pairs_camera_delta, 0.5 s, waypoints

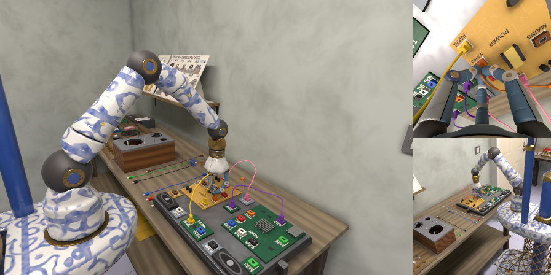R 35 208 916, -2 95 32, 57 -26 78, 2, tips 0 -10 148, 7 4 146, -7 4 146. Base. Camera 588, 2 -94 -33

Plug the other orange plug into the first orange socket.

position x=+0 y=+0 z=+0 grip=+13 thumb thumb_x=+0 thumb_y=-13 thumb_z=-3 index index_x=+3 index_y=+2 index_z=+1 middle middle_x=-3 middle_y=+2 middle_z=+0 | base forward=+0 left=+0 turn_left=+0.0
